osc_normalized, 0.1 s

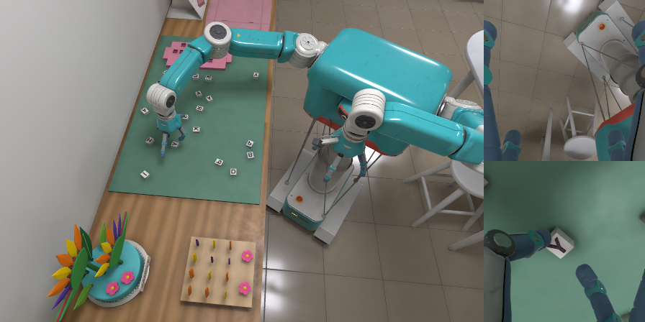R 535 -520 58, 0 0 -100, -31 95 0, 34, tips 0 -24 123, 96 0 109, 0 24 123, -95 0 110. L 418 34 270, 0 0 -100, 0 -100 0, 126, tips 0 73 123, 73 0 123, 0 -73 123, -73 0 123. Base. Camera 929 49 983, -42 -28 -86, -58 82 2

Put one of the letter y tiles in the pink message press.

[0.016, 0.008, -0.005, 0.001, 0.003, 0.011, 0.45, 0.000, 0.000, 0.000, 0.000, 0.000, 0.000, 0.000, 0.000, 0.000, 0.000, 0.000, 0.000, 0.000, 0.000, 0.000, 0.000, 0.000, 0.000, -1.00, 0.000, 0.000, 0.000, 0.000, 0.000, 0.000, 0.000, 0.000, 0.000, 0.000, 0.000, 0.000, 0.000, 0.000, 0.000]
